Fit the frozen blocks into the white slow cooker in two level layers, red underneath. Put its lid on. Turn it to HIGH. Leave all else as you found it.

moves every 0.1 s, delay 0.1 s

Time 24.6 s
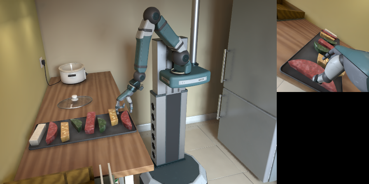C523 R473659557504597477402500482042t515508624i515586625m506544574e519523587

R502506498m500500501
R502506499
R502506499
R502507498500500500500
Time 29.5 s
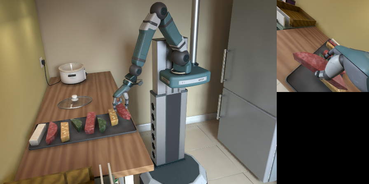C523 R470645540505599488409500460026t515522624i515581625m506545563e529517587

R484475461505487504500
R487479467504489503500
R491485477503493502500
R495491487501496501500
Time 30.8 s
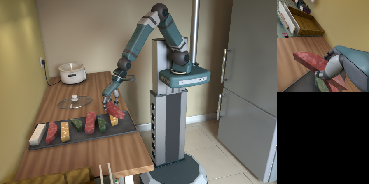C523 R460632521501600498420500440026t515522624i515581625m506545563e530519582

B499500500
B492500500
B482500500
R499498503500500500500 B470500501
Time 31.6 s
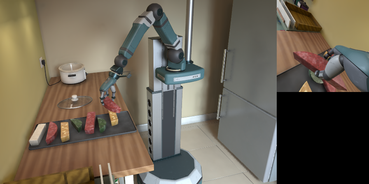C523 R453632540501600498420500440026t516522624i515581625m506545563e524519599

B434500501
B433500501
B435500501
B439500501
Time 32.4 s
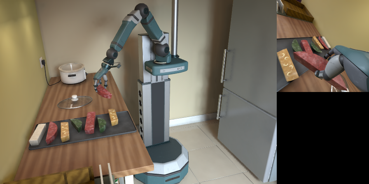C523 R435632589502600498421500439026t516522624i515581625m506545563e506519648

B481500500
hold
hold
hold
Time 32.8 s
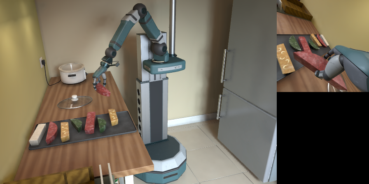C523 R433632595502600498421500439026t516522624i515581625m506545563e502519657

hold
hold
hold
hold
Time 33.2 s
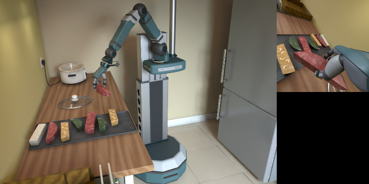C523 R433632595502600498421500439026t516522624i515581625m506545563e502519657

hold
hold
B500500499
B501500494
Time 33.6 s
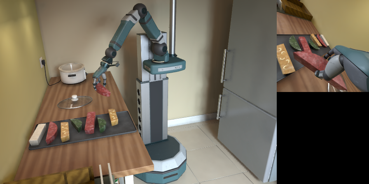C523 R433632595502600498421500439026t516522624i515581625m506545563e502519657

B503500488
B504500480
B505500474
B506500468
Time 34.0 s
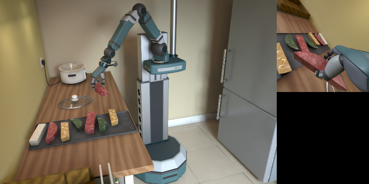C523 R429632598501600498418500443026t516522624i515581625m506545563e501519657

B508500462
R500499501 B509500456
B510500451
B511499446
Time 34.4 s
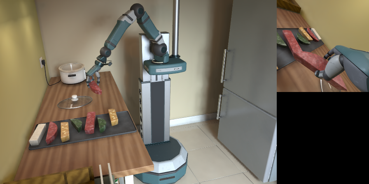C523 R419632608501600498412500453026t516522624i515581625m506545563e498519657

R499498501t501525493i503473494 B512499441
B513499436
B514499432
B515499428
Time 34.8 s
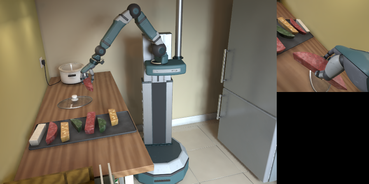C523 R405632626501600498405500470026t515522624i516580625m506545563e492519660

B515499426
B516499422
B517499419
B517499416
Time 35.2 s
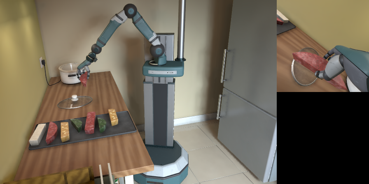C523 R393632650500600498400500492026t515522624i516580625m506545563e486519664

B517498415
B517498415
B517498415
B517498415
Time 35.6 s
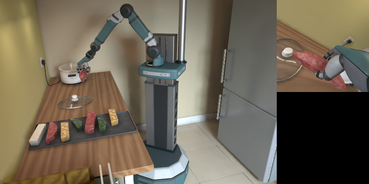C523 R387632680500600498402500518026t515522624i516580625m506545563e480519670

R500499501 B518498415
B517498417
B517498419
B516498421
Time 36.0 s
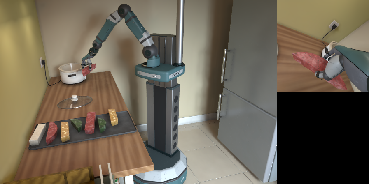C523 R387632708499600498408500539026t515522624i516580625m506545563e475519677

Rt503526493 B516498423
B515498426
B514499429
B513499432
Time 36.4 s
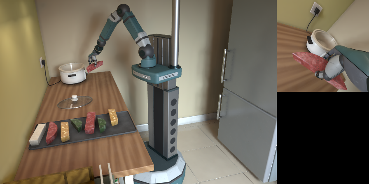C523 R396632738499600498421500562026t515521624i516580625m506545563e473519685

B513499436
B512499441
R500499499 B511499446
B510499451
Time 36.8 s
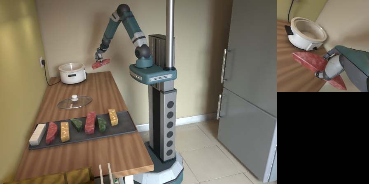C523 R407632758499600498434500576026t516521624i516580625m506545563e473519691

R501498500 B509499457
B507499462
B506499468
B505499474
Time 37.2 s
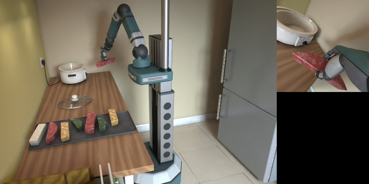C523 R416632769498600499444500583026t516521624i516580625m506545563e473519696

R500499500 B504499481
B502499487
R500498499 B501499493
hold
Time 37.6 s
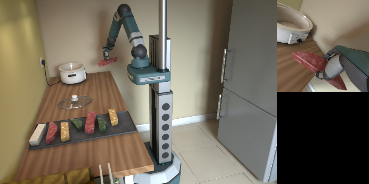C523 R420632773498600499448500586026t516521624i516580625m506545563e473519698

hold
R496495499501498499500 B500500500
R490490499501496499500
R479488498502491497500
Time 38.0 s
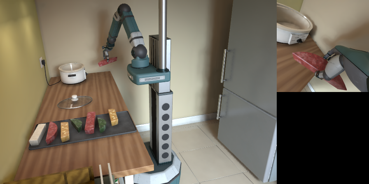C523 R419631774499600499447500585026t516521624i516580625m506545563e473519697

R468488496504487495500
R461489496505484495500
R459490495505483495500
R458491495505483494500
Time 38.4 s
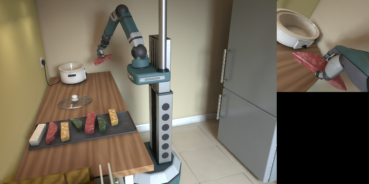C523 R405627773505600505431500572026t516521624i516580625m506545563e469520697

R457491495505483495500
R456492494506483495500
R456492494506483495500
R455493494507483495500
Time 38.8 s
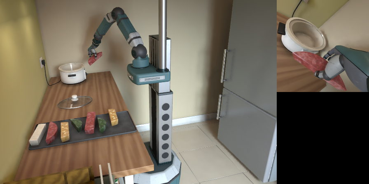C523 R387623772512598515415502553026t516521624i516580625m506545563e461525698

R455493494507483495500
R455494493507483495500
R455494493507483496500
R454494494507483496500
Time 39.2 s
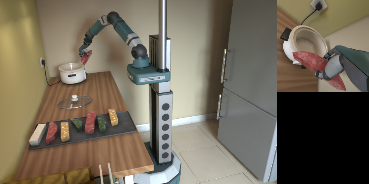C523 R368621771514595527405506529026t516521624i516580625m506545563e452532699

R453495494507483496500
R454496494508483496500
R454496494508484496500
R455495494507485496500
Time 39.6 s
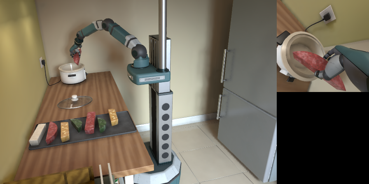C523 R348619771513590541401512505026t516521624i516580625m506545563e441544701

R459496495507486497500
R470497497506490498500
R482496498504494499500
R492496499502497500500
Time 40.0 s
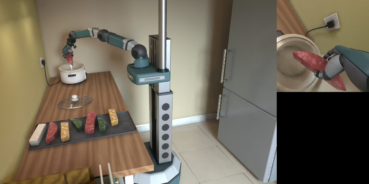C523 R333619770510586550402518489026t517521624i516580625m506545563e430564702

hold
R500498500
hold
hold
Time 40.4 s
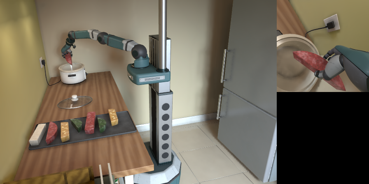C523 R331618770509586551402518487026t517521624i516580625m506545563e429569702

hold
R501500501502497500500
R501503502505494499500
R502508503507491498500
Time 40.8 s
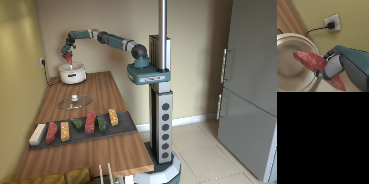C523 R331619770508585553403518485026t517521624i516580625m506545563e429568702

R502514503508489497500
R501522502506492498500
R501529501
R501532500
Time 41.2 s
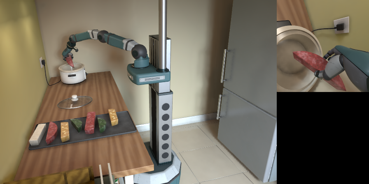C523 R332627771504579561406524476026t517521624i516580625m506545563e430566702

R500533500500500500500
R500532500
R500532500
R500528499
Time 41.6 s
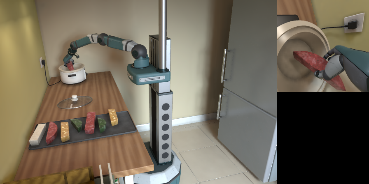C523 R332641772504579561406524475026t517521624i516580625m506545563e428572703

R501523499
R501517499
R501514499
R500514498
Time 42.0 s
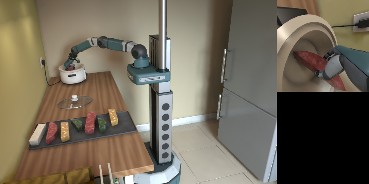C523 R332651772504579561406524476026t517521624i516580625m506545563e428577703

R500514498
R501514498500499500500
R501513498
R501511498
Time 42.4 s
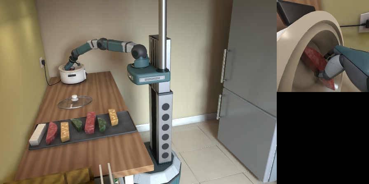C523 R332658771504579561406524475026t517521624i516580625m506545563e427581703

R501509499
R501505499
R501502500t501520495i501480497
Rt500507499i500493500
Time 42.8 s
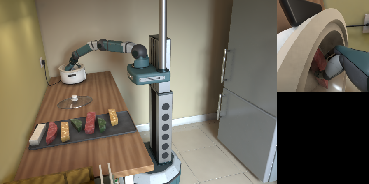C523 R332661770504579561406524475026t517521624i516580625m506545563e427583703

Rt500499500i500501500
Rt500497500i501503500
Rt500495500i501505500
Rt499490500i500505500m500499505
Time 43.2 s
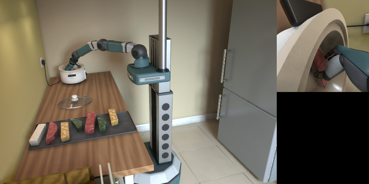C523 R332661770504579561406524475030t517519625i516582625m506545563e427583703

R500500500t498491500m500498507
Rt499495500i499498500m500498508
Rt499500500i499496500m500500506
Rm500501504
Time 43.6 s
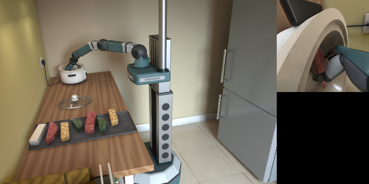C523 R332661770504579561406524475039t516510625i516585625m506543571e427583703

hold
hold
R500493500m500500501
R500486500
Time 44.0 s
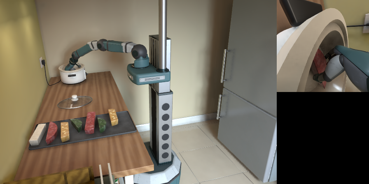C523 R332661770504579561406524475037t515511625i515583625m506544573e427583703

R501481501499502501500
R501481502497506503500i500499500
R501486504495510506500
R501494505494513509500t500499500i500501500
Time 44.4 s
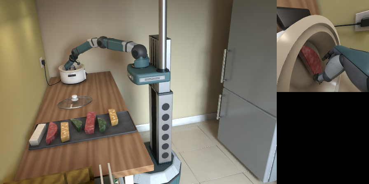C523 R332653771504581559404520480037t515511625i515582625m506544574e427577703

R501498506493514510500
R501498506493514510500
R501498505492514510500
R502499505492514511500
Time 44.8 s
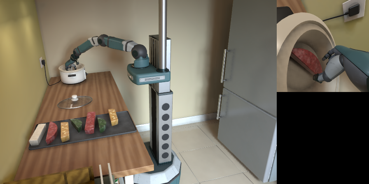C523 R333652773503587549400504499038t515511625i515583625m506544574e429574704

R502499506492513511500
R502499506492513511500
R502499506492513511500
R502499505492512511500
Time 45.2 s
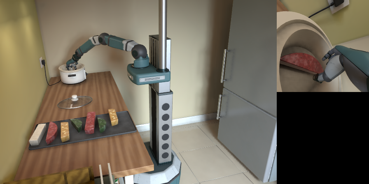C523 R333652775497592539403488520038t515511625i515583625m506544574e430571706

R502499505492512511500
R502499506492512511500
R503499506491512512500
R503499506491512512500
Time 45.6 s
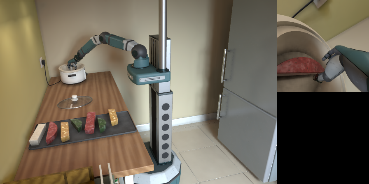C523 R334652777487595529411476539038t515511625i515583625m506544574e432569707

R503499506491511512500
R503500506491511512500
R503501505491511512500
R503503505492510512500
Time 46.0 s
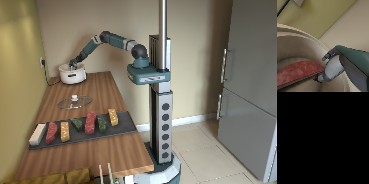C523 R335652779473594520425467557038t515511625i515583625m506544574e433568708

R502510504494507508500
R499516502497504505500
R493513499499501502500
R488506497500499500500
